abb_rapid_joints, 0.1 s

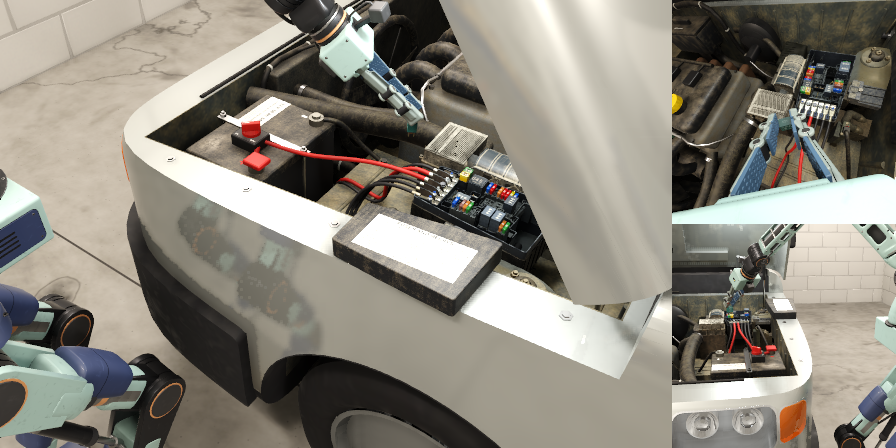R joints 14 38 -17 96 126 -15 83, 598 -404 147, 37 -60 -72, -85 -52 0, 21. Torso joints 314. Camera -238 -823 738, 61 41 -68, 57 -82 2
MoveAbsJ [14.2,37.8,-17.4,96.2,125.8,-15.5,83.0], vmax, fine, tool0;
g_MoveTo 21.4;
Set_torso [314.3];

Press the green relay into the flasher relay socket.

MoveAbsJ [19.1,42.3,-14.4,87.5,129.2,-22.9,83.6], vmax, fine, tool0;
g_MoveTo 12.4;
